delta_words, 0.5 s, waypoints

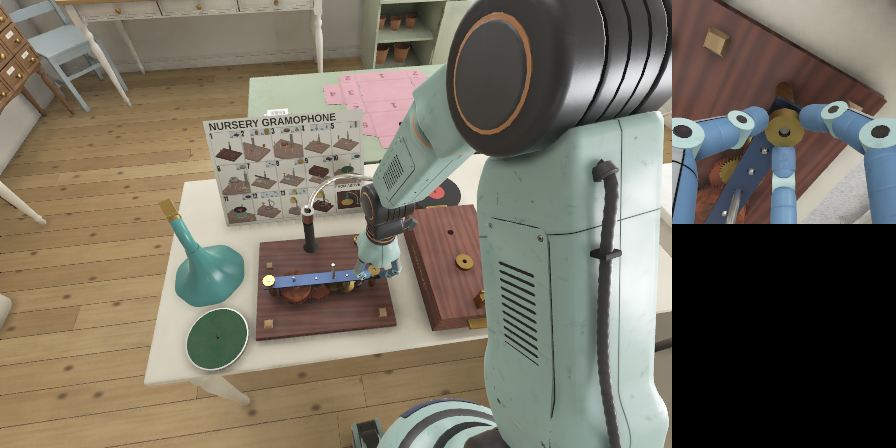R 89 666 351, 0 100 0, 8 0 -100, 25, tips 0 -21 146, 19 10 146, -16 9 145. Base. Head -8 54. Camera 759, 0 81 59, 100 0 0

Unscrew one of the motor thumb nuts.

R right 1 cw 52 open 8t500497500i503502500m496503500 B500500500 E499500
